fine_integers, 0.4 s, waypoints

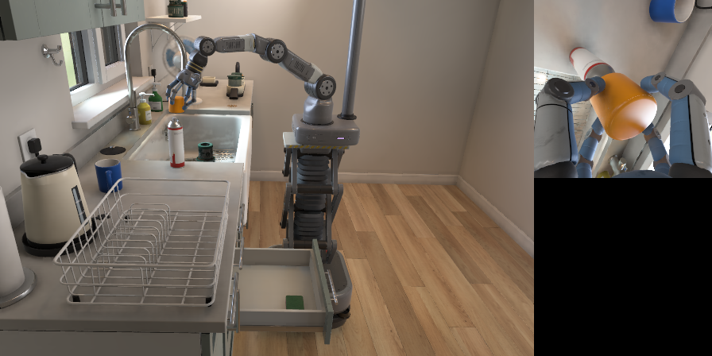R 284 -560 687, 21 -45 -87, -37 -85 36, 53, tips 0 -33 122, 33 0 123, 0 33 122, -33 0 123. Camera 1755 -255 1035, -92 2 -40, 1 100 3
28388,-56028,68718,26425,-4558,4020,5254,0,-3335,12222,3306,0,12251,0,3259,12214,-3316,0,12279

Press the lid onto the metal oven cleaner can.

27281,-57471,68169,26307,-4782,4039,3768,0,-1975,11785,1208,-200,11551,0,1182,11493,-1118,-200,11479
